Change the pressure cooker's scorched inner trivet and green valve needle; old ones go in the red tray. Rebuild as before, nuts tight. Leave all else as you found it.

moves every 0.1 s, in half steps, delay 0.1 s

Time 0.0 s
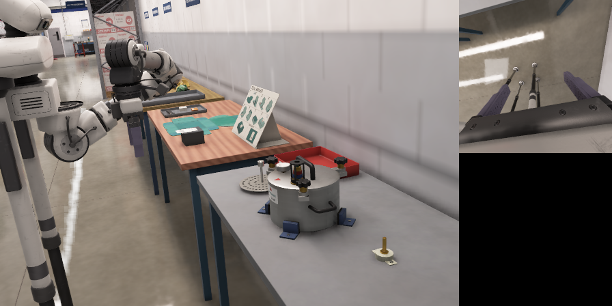C518 R434579507500600500530500405110e445542595

hold
R500494500
R500484500e500484500
R500476500e500474500
R500478500e500476500
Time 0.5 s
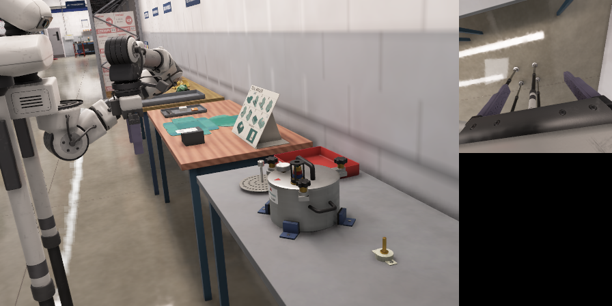C518 R434576507500600500530500405110e445541595

R500490500e500488500
hold
hold
hold
hold
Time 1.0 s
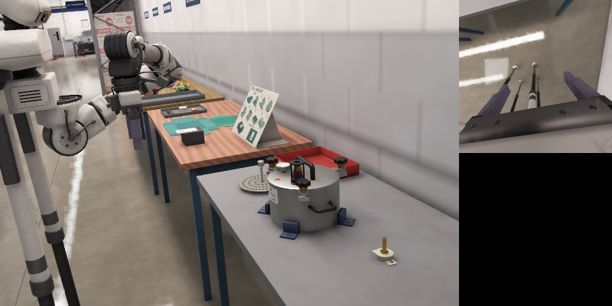C518 R434574507500600500530500405110e445538595

B503500500
B510498500
B519496499
B529494499
B539493499
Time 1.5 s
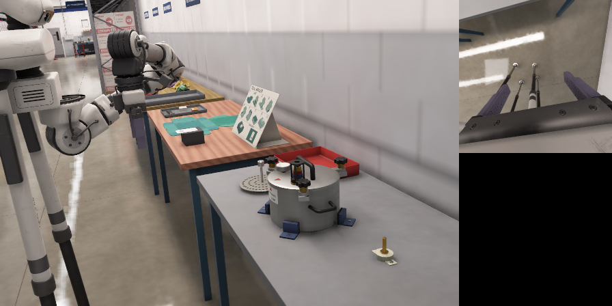C518 R437574508501600500530500405110e449538595

B547492499
B554491498
B559489498
B563488498
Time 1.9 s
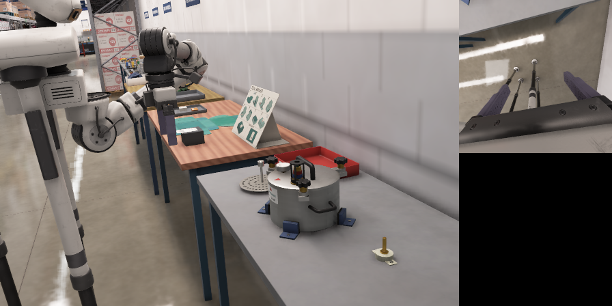C518 R457574510501600500529500404110e468538597

B566488498
B567488498
B567488498
B566488498
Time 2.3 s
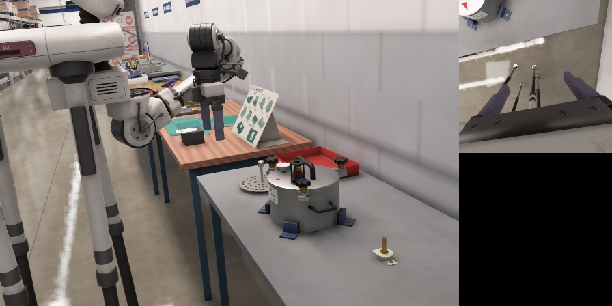C518 R486574513500600500529500404110e497538600

B563488498
B558489498
B552491499
B545492499
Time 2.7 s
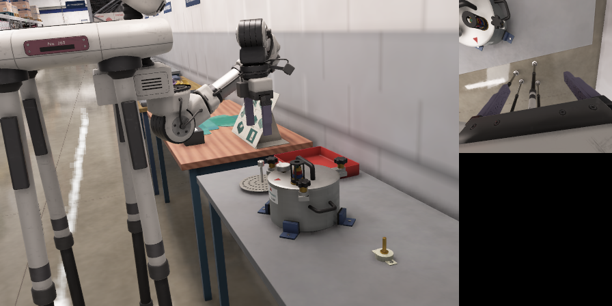C518 R513575515500600500528500404110e525538602

B537493499
B528495499
B519497499
B509498500
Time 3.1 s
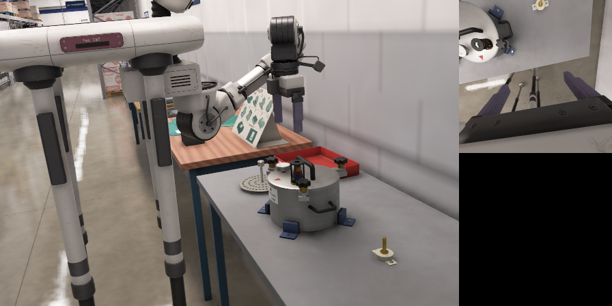C518 R531575517500600500528500404110e544538604

hold
hold
hold
hold
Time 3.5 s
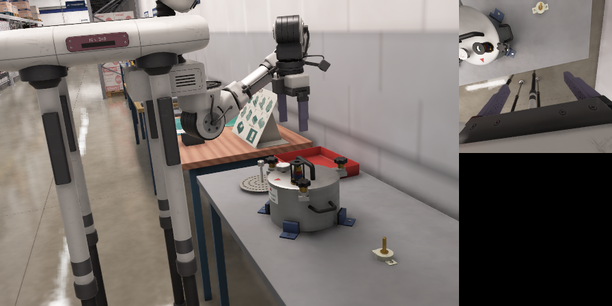C518 R532574517500600500528500404110e544538604

hold
hold
hold
E511506
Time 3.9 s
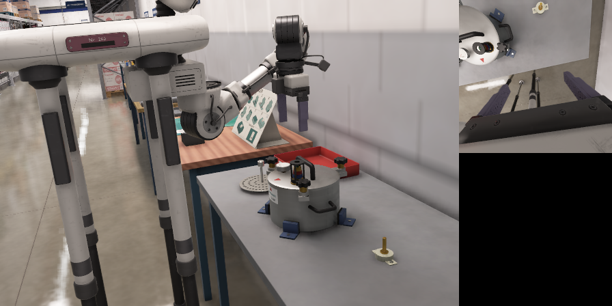C518 R532574517500600500528500404110e545538604

E533518
E553529
E557530
E540521
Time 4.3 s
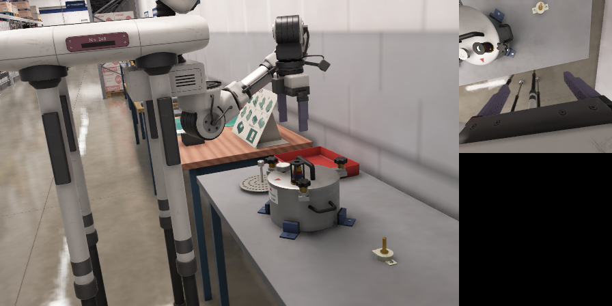C518 R532574517500600500528500404110e545538604

hold
hold
hold
hold
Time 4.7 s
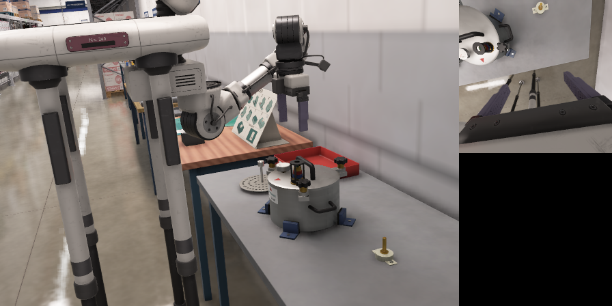C518 R532574517500600500528500404110e545538604

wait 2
R505510512500500500460
R512522529500500500460
R522538552500500500460
R527550571e474552574
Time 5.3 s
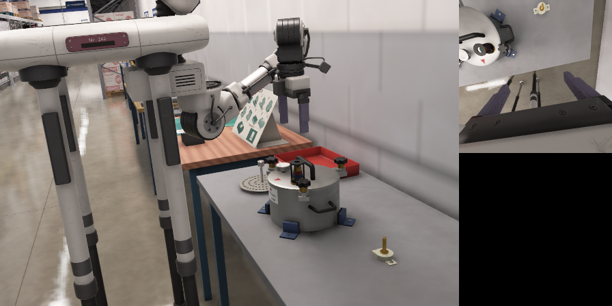C518 R534578521500600500528500404110e543543610

R526558581e449536589
R524560587500500500460e436534589
R519560589500500500473e426534587
R516562588e417530582
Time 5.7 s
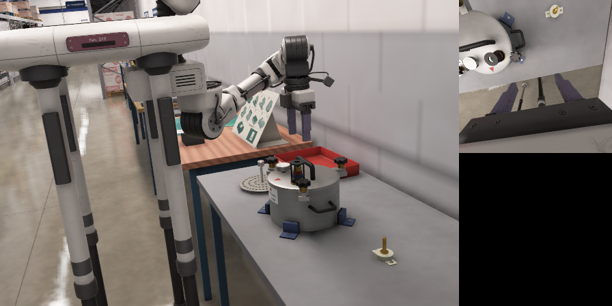C518 R539589536500600500528500404068e535550625

R513562591e415540575
R509560590
R503558588e410542559
R498554583e399518551
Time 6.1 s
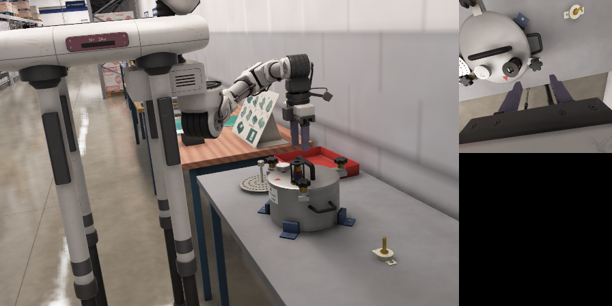C518 R542604558500600499528500404056e511561645

R498540564e424512532
R498524541
R500512521
hold
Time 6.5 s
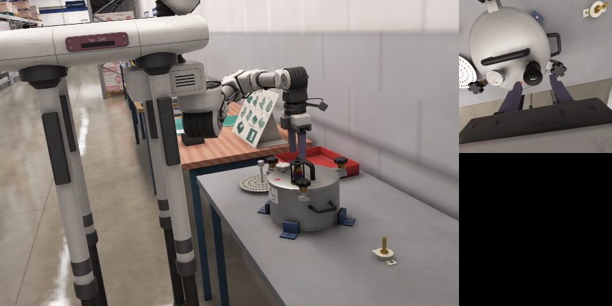C518 R542611570500600500528500404056e499565650

hold
hold
R498510499
R498522499
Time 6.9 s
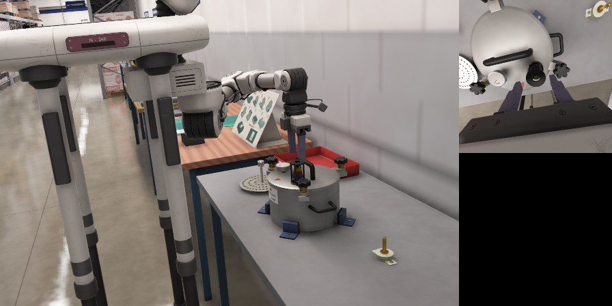C518 R542612570500600500528500404056e499564650

R498536499
R500544500
R500538500
R500526500
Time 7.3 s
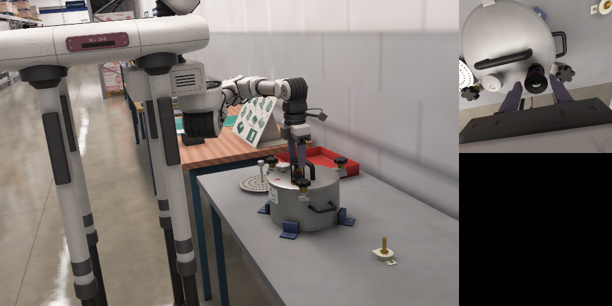C518 R542620570500600500528500404056e499569650

R500512500
R500504500
hold
R500500500502500501460
R500500500502500501460
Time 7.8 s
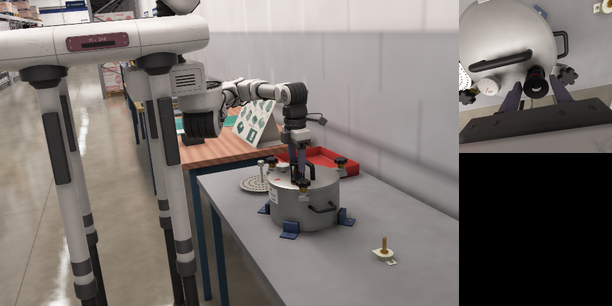C518 R542622570500600500528500404056e499570651

R500500500500500500460
hold
R500498500500500500460
R500498500500500500490
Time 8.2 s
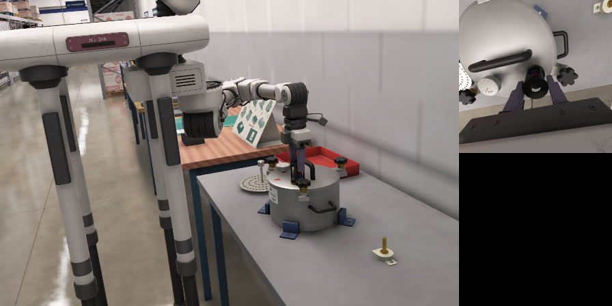C518 R542622570500600500528500404044e500569650

R500498500500500500490
R500498500500500500490
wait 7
R499498502
hold
hold
R500502500
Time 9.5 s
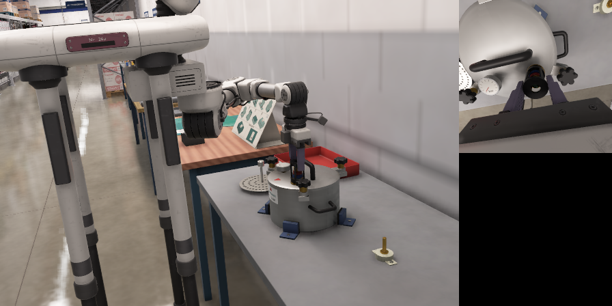C518 R542622570500600500528500404043e499569650

R500500500
R500494500
R500488500
R500484500
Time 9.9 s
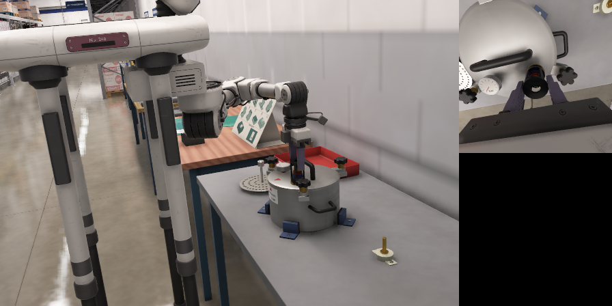C518 R542621570500600500528500404043e499569650

R500484500
hold
hold
R500500500
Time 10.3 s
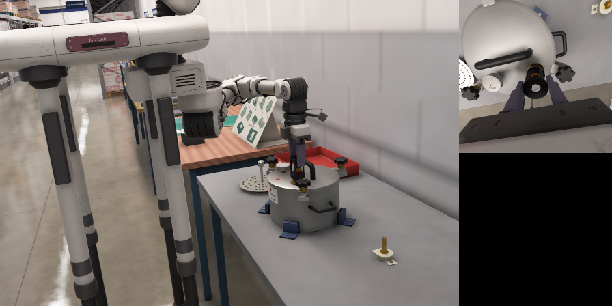C518 R541618570500600500528500404043e500568650

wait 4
R500502500
hold
hold
hold
R500482500
R500462500
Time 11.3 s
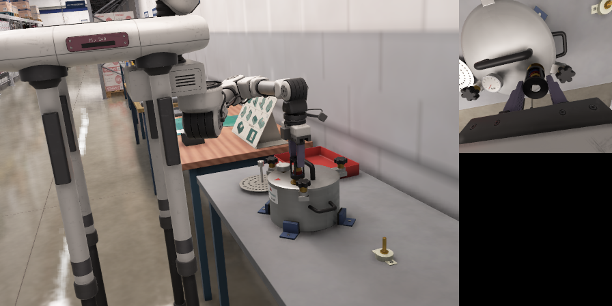C518 R541619570500600500528500404043e500568650

R500438500
R502424494
R510434472
R520460446
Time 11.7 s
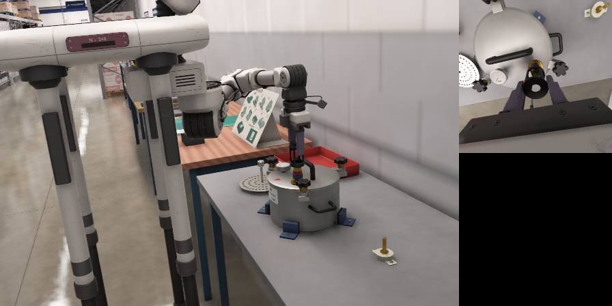C518 R542605569500600500528500404043e503559648

R530496419
R536524406
R536544406
R533556410
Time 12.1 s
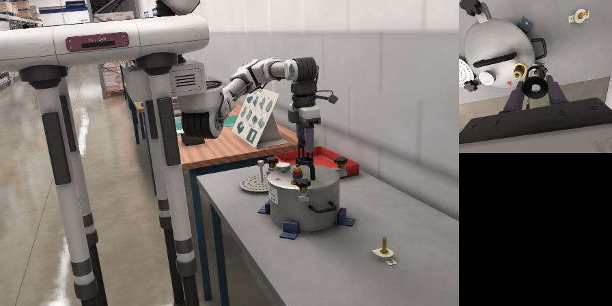C518 R548605552499600501528501404043e524554636

R531568417
R529578425
R524586434
R521592442
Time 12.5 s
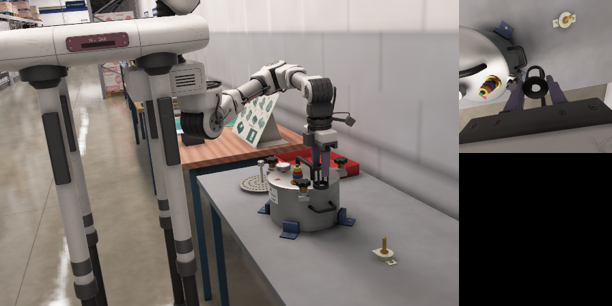C518 R554618536499600501528501404043e537557625

R519600451
R516604461
R510608472
R506606481
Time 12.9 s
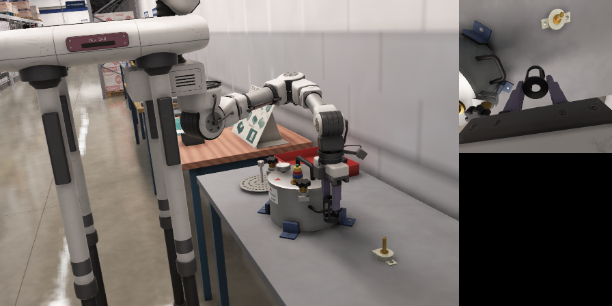C518 R558641525499600500528501404043e549569613

R503590490
R501570496
R500546500
R500526500
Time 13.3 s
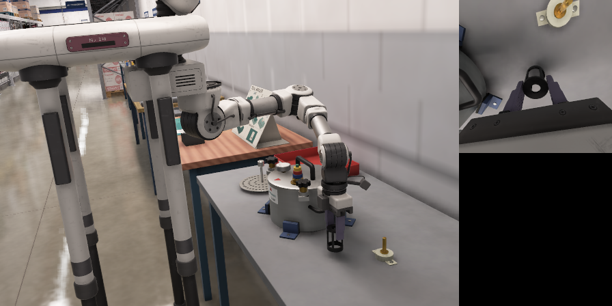C518 R559659523500600500528500404043e551578610

R500512500
hold
hold
R500500500
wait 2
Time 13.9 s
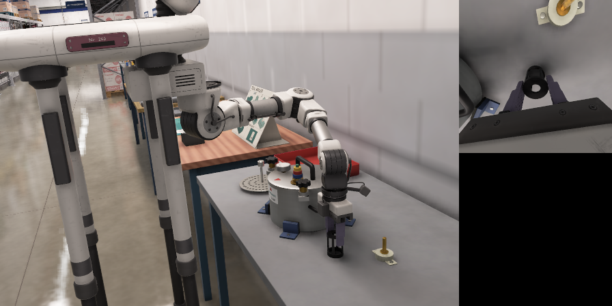C518 R559661523500600500528500404043e551578610

hold
R500500500500500500512
hold
hold
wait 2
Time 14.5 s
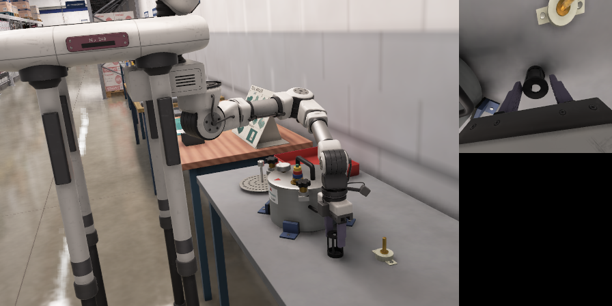C518 R559661523500600500528500404055e551578610

hold
R500488500
R498470499500500500488
R498442501
R499418504
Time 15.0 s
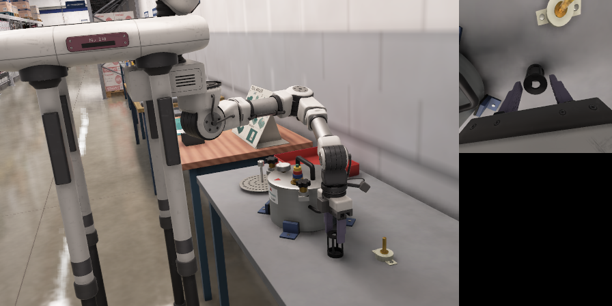C518 R559657523500600500528500404055e551577610

R499404510
R495402515
R490404528
R484408539
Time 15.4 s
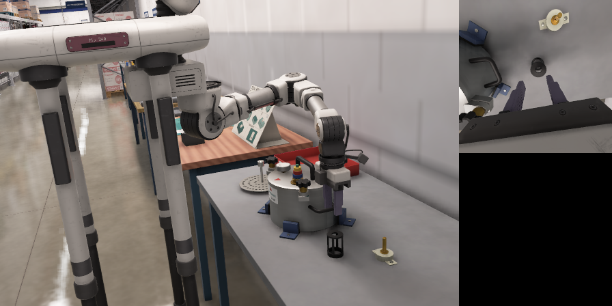C518 R557634526500600500528500404043e546563616

R480418554
R476430568e440476561
R470444579
R468458586
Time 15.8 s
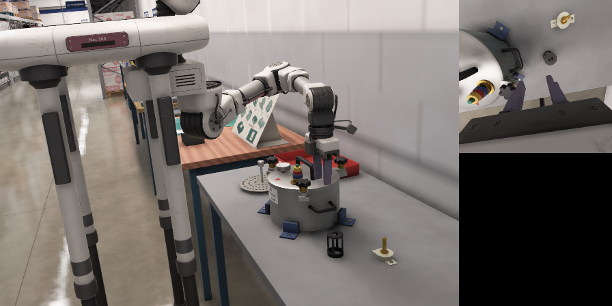C518 R553619538500600500528500404043e537557625

R466474592
R466484594
R466494592
R468502586
